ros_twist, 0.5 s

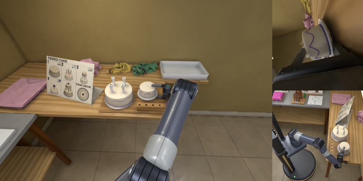R 456 -455 69, 86 49 -16, -14 -8 -99, 90. Base. Camera 5 97 693, 57 -48 -66, -64 -77 0

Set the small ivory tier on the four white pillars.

twist: {linear: {x: 0.005, y: 0.004, z: 0.000}, angular: {x: -0.01, y: -0.03, z: 0.02}}
gripper: {position: 0.084}
cmd_vel: {linear: {x: 0.000, y: 0.000}, angular: {z: 0.000}}
